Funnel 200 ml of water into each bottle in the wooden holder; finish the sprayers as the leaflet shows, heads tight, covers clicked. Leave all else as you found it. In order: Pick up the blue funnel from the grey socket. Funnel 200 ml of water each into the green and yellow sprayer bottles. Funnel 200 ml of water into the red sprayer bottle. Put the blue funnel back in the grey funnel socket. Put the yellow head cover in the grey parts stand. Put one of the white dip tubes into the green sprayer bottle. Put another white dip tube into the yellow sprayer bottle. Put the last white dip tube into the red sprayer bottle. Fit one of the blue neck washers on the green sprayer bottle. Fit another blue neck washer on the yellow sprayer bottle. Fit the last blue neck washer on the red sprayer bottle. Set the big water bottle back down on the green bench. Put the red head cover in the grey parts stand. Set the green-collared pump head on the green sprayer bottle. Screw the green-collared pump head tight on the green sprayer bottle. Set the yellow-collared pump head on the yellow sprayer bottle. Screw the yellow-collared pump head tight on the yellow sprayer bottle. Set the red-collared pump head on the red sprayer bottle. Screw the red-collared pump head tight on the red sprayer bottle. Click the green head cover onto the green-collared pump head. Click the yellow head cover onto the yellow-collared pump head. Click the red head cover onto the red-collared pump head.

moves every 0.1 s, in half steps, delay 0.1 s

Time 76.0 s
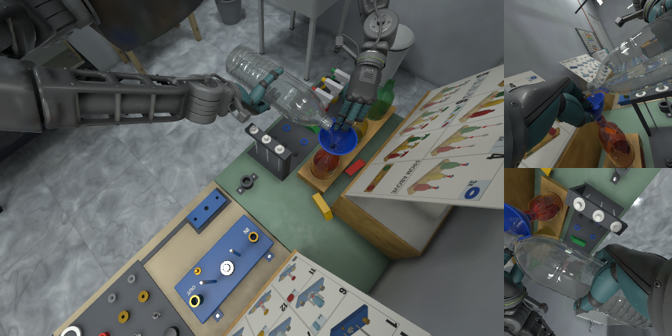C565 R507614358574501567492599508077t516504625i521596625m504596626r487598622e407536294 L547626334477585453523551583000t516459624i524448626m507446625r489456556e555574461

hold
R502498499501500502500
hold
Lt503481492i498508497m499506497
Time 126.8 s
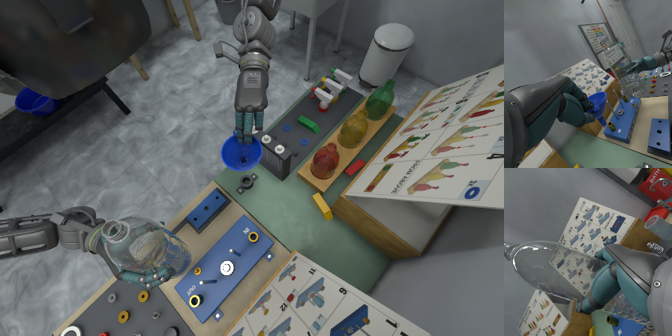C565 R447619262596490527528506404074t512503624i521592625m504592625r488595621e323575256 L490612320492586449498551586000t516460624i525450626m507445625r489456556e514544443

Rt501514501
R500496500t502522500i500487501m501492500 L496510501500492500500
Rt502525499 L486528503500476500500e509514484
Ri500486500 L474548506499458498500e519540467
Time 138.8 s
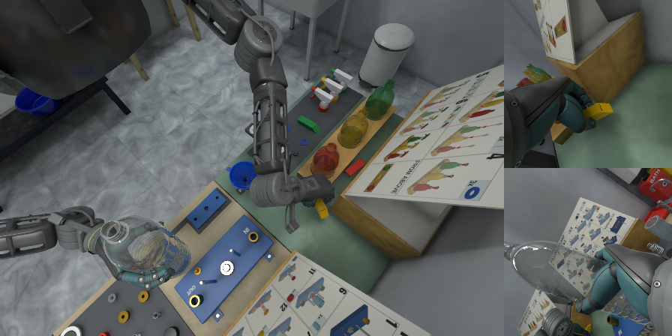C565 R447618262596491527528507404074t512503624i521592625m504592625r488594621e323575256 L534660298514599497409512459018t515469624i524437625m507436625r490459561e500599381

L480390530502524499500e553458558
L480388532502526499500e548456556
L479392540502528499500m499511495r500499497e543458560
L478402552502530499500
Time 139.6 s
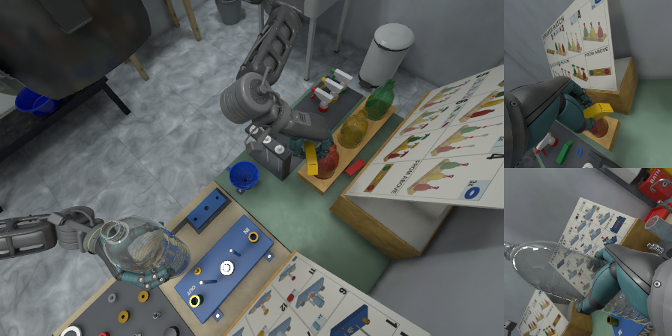C565 R447618262596491527528507404074t512503624i521592625m504592625r488594621e323575256 L526624320514599492401514499018t515469624i524437625m506436625r490458556e517587416

L498542598501526502500e499486627
Rt501523500r501497501 L500550592501524502500
L502554592501524502500
L501556590501524502500
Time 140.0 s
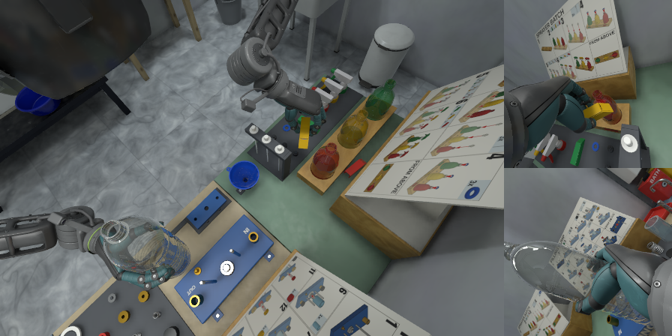C565 R447618262596491527528507404074t512503624i521592625m504592625r488594622e323575256 L526633340512599490403514518018t515469624i524437625m506436625r490458556e515584441

Rr501498500 L501556590501524502500
L501554590500524500500
L502554592498522501500
L502554592499522503500
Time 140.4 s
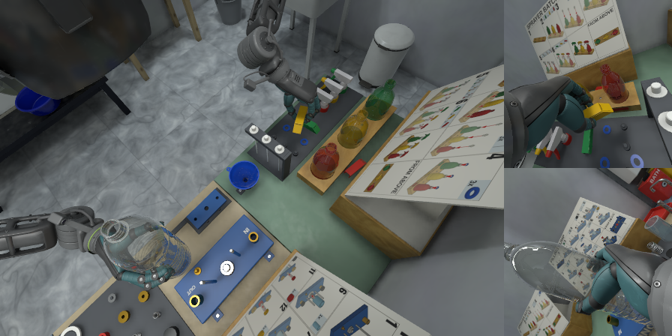C565 R447618262596491527528507404074t512503624i521591625m504592625r489595622e323575256 L526644358510599489407513534018t515469624i524437625m506436625r490458556e507578464

L501554590501522502500
Rt503524499r500498500 L502554587500524500500
L504556587498522501500
L507556581499520503500
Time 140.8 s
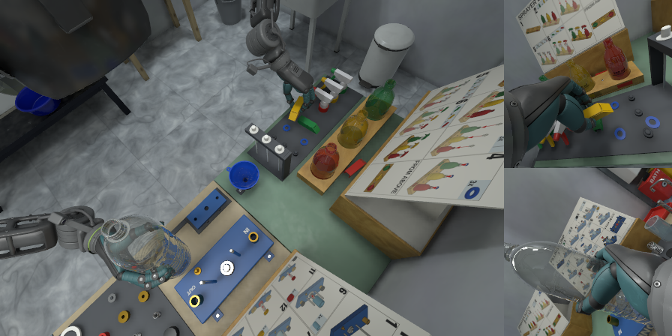C565 R447618262596491527528507404074t512503624i521591625m504592625r489595622e323575256 L526654374508599488413513547018t515469624i524437625m506436625r490458556e500571475

L512552551501514502500
L516546519500506500500
L513530499
hold
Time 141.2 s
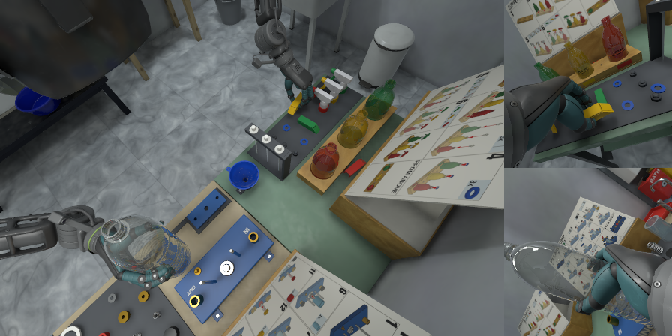C565 R447618262596491527528507404074t512503624i521592625m504592625r489595622e323575256 L529666386506599487418512556018t515469624i524437625m506436625r490458556e496568479

hold
hold
hold
hold
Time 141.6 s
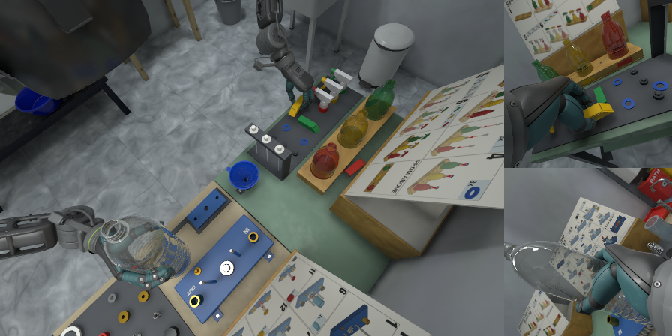C565 R447618262596491527528507404074t512503624i521592625m504592625r489595622e323575256 L529666386506599487418512556018t515469624i524437625m506436625r490458556e496568479

L502498499
L501498497
hold
Rt504524500r499497500 L501500497
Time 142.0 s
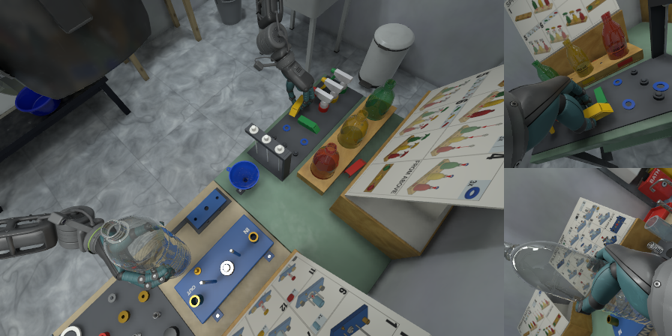C565 R447618262596491527528507404074t512503624i521592625m504592625r489595622e323575256 L529666385506599487418512556018t515469624i524437625m506436625r490458556e496568479

hold
hold
L496512501499502503500
L492524501497504503500
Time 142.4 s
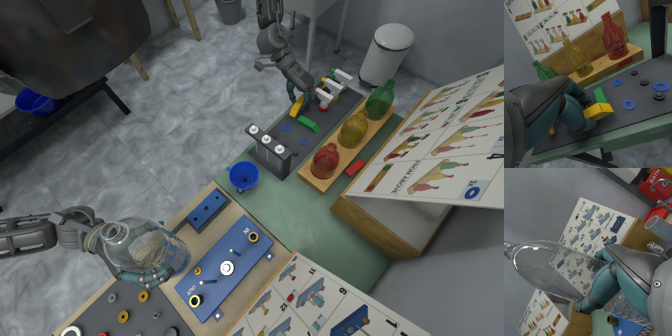C565 R447618262596491527528507404074t513503624i521592625m504592625r488594622e323575256 L529666385506599487418512556018t515469624i524437625m506436625r490458556e496568478

L492530501497504503500
Rt501524499 L494524500
L498520501
L500516500
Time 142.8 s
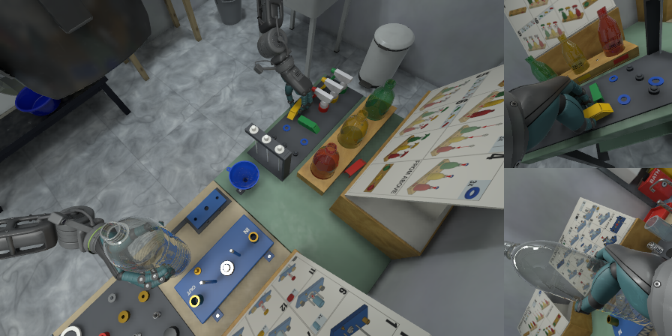C565 R447618262596491527528507404074t513503624i521592625m504592625r488594622e323575256 L528671385504599485419512557018t515469624i524437625m506436625r490458556e497570478

L500510500
L500504500
hold
hold
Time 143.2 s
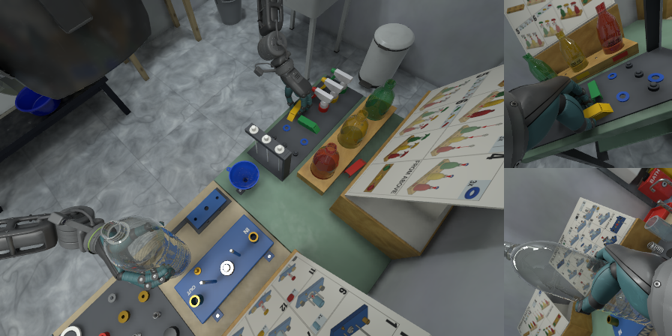C565 R447618262596491527528507404074t513503624i521592625m504592625r488594622e323575256 L528673386504599485419512557018t515469624i524437625m506436625r490458556e498571477

L500500500t501488497i499506498m500505498
Lt500501500i500501500m500501500
L500498500t500502500i500498500m500498500
L500494500t500504500i500496500m500496500
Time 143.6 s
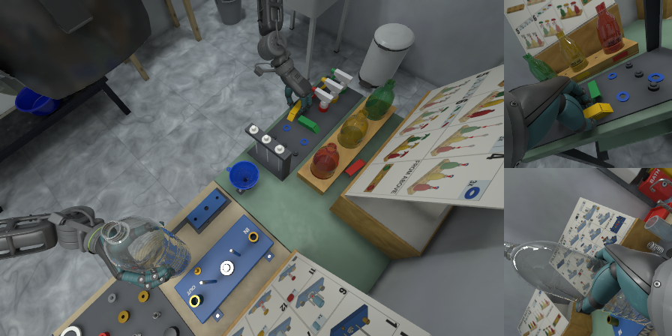C565 R447618262596491527528507404074t513503624i521592625m504592625r488594622e323575256 L528673386504599485419512557020t515471625i524436626m506436625r490458556e498571477

L499474496500502500500t500505500i500494500m500494500r500501502
L495452487501504502500r500501505
L487436462503516501500t500502500i500498500m500498500r500501505
L479430435504528499500r500501506
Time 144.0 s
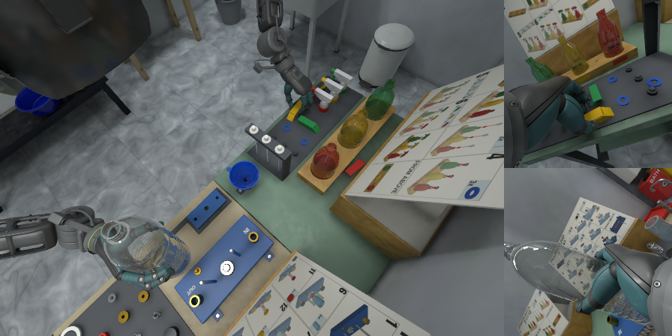C565 R447618262596491527528507404074t513503624i521592625m504592625r488594622e323575256 L527667384503599486420511559031t515476625i524430626m506430625r490459559e496568479

L471428417506538498500m500501500r500501505
L470428409506542498500r500501504
L470428409506544500500
L470428409508544499500r500500501
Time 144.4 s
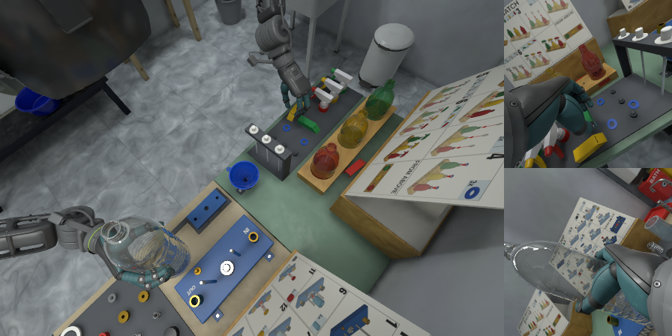C565 R447618262596491527528507404074t513503624i521592625m504592625r488594622e323575256 L521652367501599489439509578030t515476625i524431626m506431625r490460565e500570474

L469428407507542497500r500500501
L469430407506542498500e543518435
L471434406506542500500
L474436403506544500500
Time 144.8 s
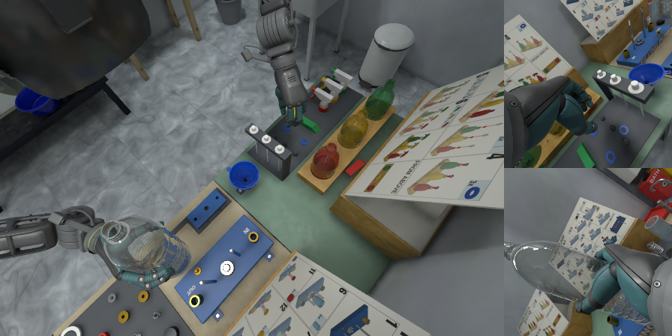C565 R447618262596491527528507404074t513503624i521592625m504592625r488594622e323575256 L515637349500600494465505593030t515476625i524431626m506431625r490460566e509574462

L475444400506542500500
L478454406506538498500
L484486433504528499500
L490518465502516499500
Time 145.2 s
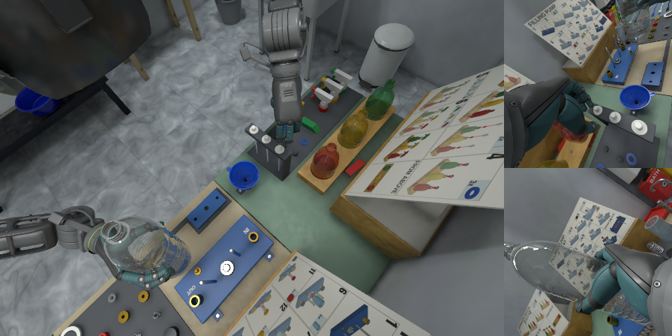C565 R447618262596491527528507404074t513503624i521592625m504592625r488594622e323575256 L510627329500600499492501600030t515476625i524431626m506431625r490460566e516578443

R500500500501500502500 L496526489
hold
R500498500
R500498500
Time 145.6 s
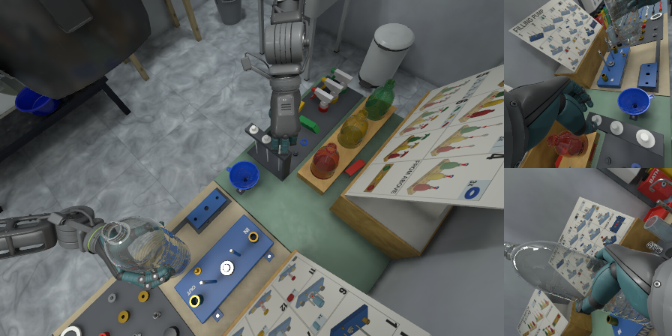C565 R447618262596491527528507404074t513503624i521592625m504592625r488594622e323575256 L509630327500600500497500600030t515476625i524431626m506431625r490460566e516579441

hold
hold
Rt501523499 L500500500
hold
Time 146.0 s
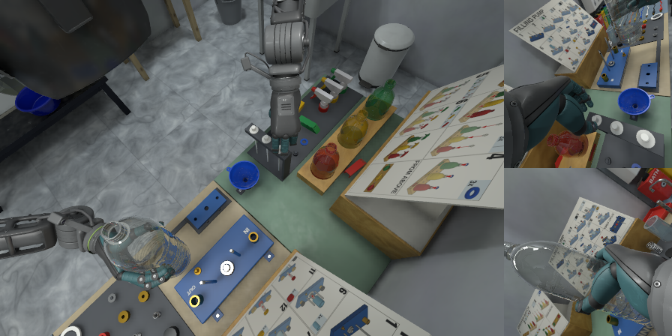C565 R447618262596491527528507404074t513503624i521592625m504592625r488594622e323575256 L509630327500600500497500600030t515476625i524431626m506431625r490460566e516579441

hold
L501512502t500494500i499506500m500505500
L501526502
L499532503t500494500i500506500m500505500
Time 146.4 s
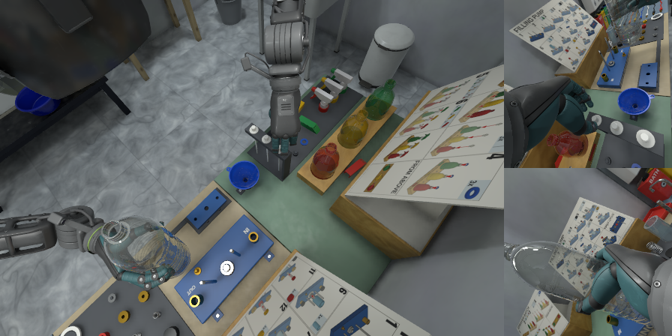C565 R447618262596491527528507404074t512503624i521592625m504592625r488594621e323575256 L509632327500600500497500600025t515473625i524433626m506433625r490460566e516580442

L498528501t500495500i500506500m500505500
L499516498499498498500t500495500i500506500m500505500
Lt500495500i500506500m500505500
L500500500500500500500t500495500i500506500m500505500
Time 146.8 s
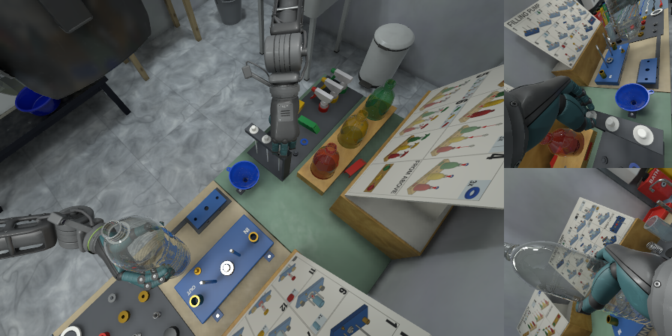C565 R447618262596491527528507404074t512503624i521592625m504592625r488594621e323575256 L509637327500600500496500600012t515467625i524441626m506439625r490460566e516581441

Lt500495500i500506500m500505500
Lt500494500i500506500m500501500
Lt500496499i499502499m500502499
Lt501491496i499503498m499504497r500499498
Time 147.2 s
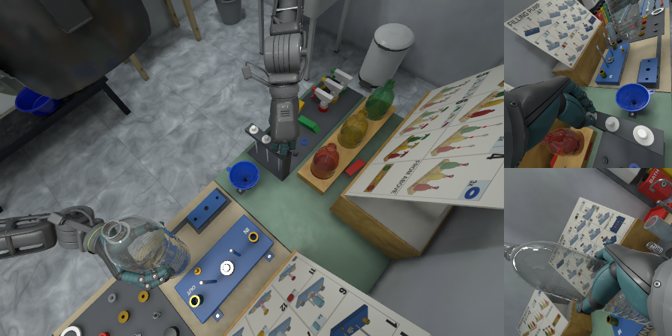C565 R447618262596491527528507404074t512503624i521592625m504592625r488594621e323575256 L509636327500600500496500600005t515463625i524447626m507442626r490460566e516581442

Lt501490496m499506497r500500497
Lt501489496i499505498m499508497
L499496498t500490497r500500497
L499476498r500500497
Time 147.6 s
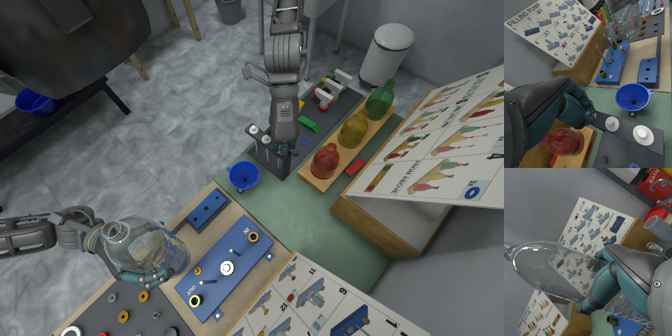C565 R447618262596491527528507404074t512503624i521592625m504592625r488594621e323575256 L509637327500600500496500600002t516462624i523448625m506442625r490460563e516581442

L499452498i499503499
L502422499r500499497
L502402499e507460501
L502390499e507458497
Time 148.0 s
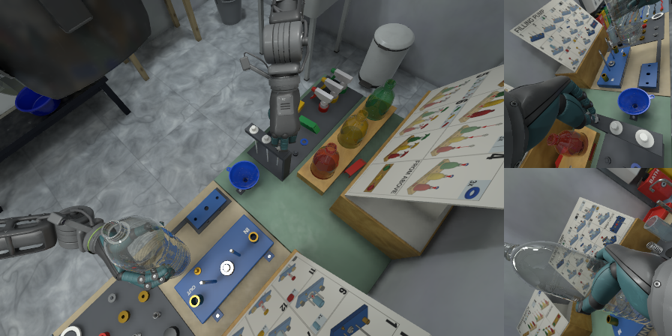C565 R447618262596491527528507404074t512503624i521592625m504592625r488594621e323575256 L509625327500600499496501600002t516462624i523448625m506442626r490459560e517577442

Rt503524500 L503386501t499490497r500499497
L503386501
L509392505
L536414520
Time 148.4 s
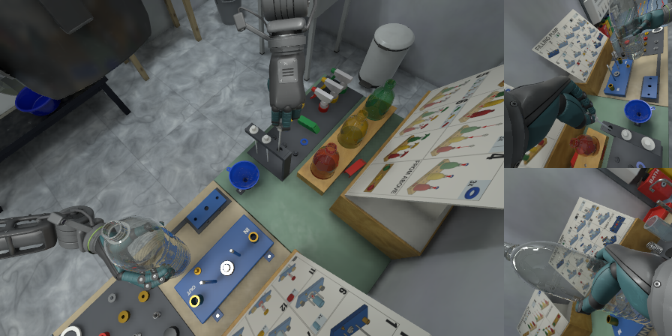C565 R447618262596491527528507404074t512503624i521592625m504592625r488594621e323575256 L509605327500600499496501600002t515462624i523448625m505442626r490458557e518571441

L565442539500498500500
L587472551500496500500m500508496r500499499
L594490557
L598500556500496500500e486496540
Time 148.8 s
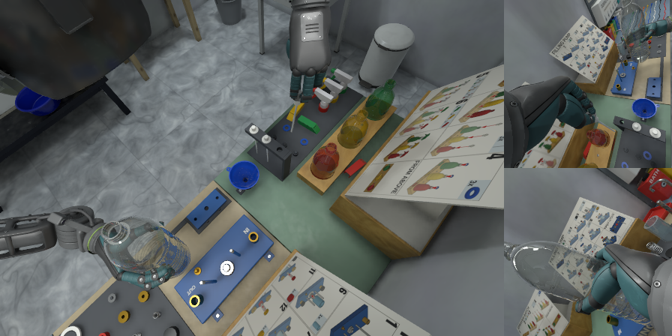C565 R447618262596491527528507404074t512503624i521592625m504592625r488594621e323575256 L523591336500600499495501600002t515462624i523448625m506442626r490457556e516568448

L598502558e487490537
L598500558502496499500e489496526
L598500558t499488496m500509496e491502521
L596500557500498500500t499487495e494500513
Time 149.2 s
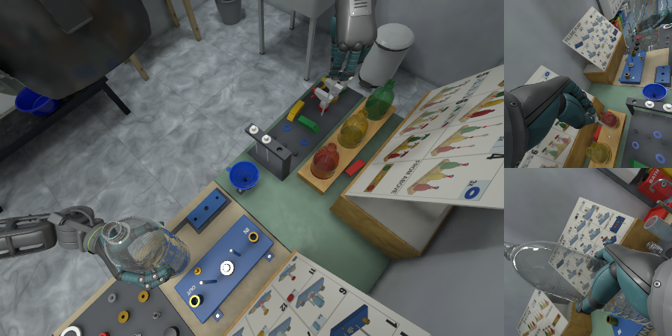C565 R447619262596491527528507404074t512503624i521592625m504592625r488594621e323575256 L543591348500600500492500600002t515462624i523448625m506442626r490457555e513567454

L598500558500496500500t499486495i499504499m500510496e496498510
L598500558e499498503
L598500558m500511495
L596500557502496499500
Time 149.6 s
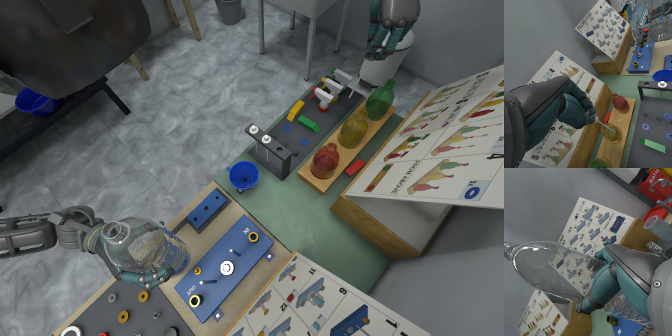C565 R447618262596491527528507404074t512503624i521592625m504592625r488594621e323575256 L563591360500600499491501600001t515461624i523448625m506442626r490457555e513567454

L596500557
L595500555499496498500
L587502551
L565510539
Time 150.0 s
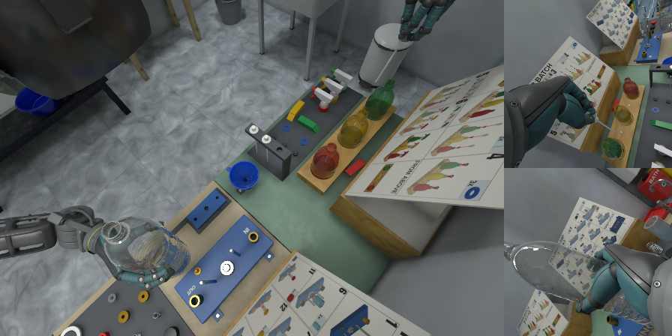C565 R447618262596491527528507404074t512503624i521592625m504592625r488594621e323575256 L582592372500600499488501599001t515461624i523449625m507442626r490457555e515567449

L542516524502498499500
L519514510
L506506504t499491497i500501500m499509496
hold
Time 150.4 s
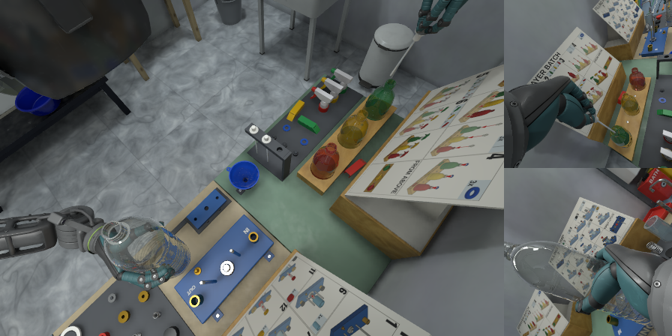C565 R447618262596491527528507404074t512503624i521592625m504592625r488594621e323575256 L589594376500600500488500599001t515461624i523449625m507442626r490457555e516567446

Li500501499m499510495
L500500500499500498500
L500504500492500497500
L498510501487500494500
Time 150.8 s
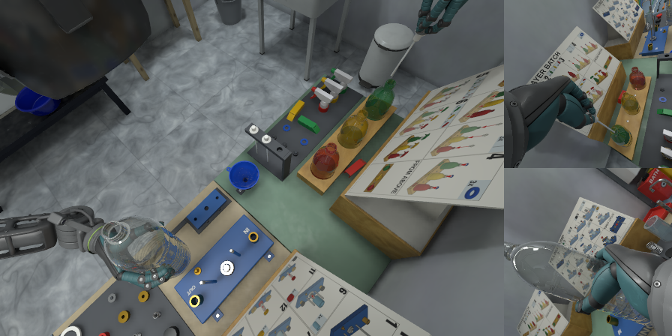C565 R447618262596491527528507404074t512503624i521592625m504592625r488594621e323575256 L590594376500600500487500599002t515462624i523448625m506442626r490457555e516567446

L498526501490500496500
L500538500
L502550499498500501500
L500560500
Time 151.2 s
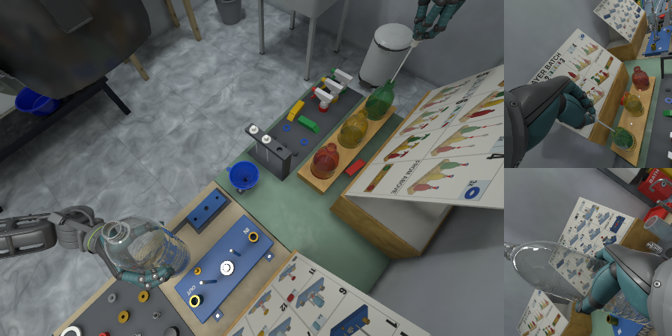C565 R447618262596491527528507404074t512503624i521592625m504592625r488594621e323575256 L590600376503600493488507599002t515462624i523448625m506442626r490457555e514570451

L500580500e495516509
L500594500e496518506
L500594500e497518503
L500582500
